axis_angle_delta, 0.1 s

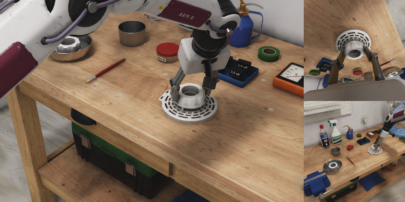R 737 -34 55, 23 33 -92, -82 57 0, 74. Camera -15 -525 685, 62 51 -60, 63 -78 0

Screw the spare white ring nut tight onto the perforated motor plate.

position: -0.1 -0.1 -0.9; rotation: 0.01 -0.03 -1.00 0.5; gripper: 6.4
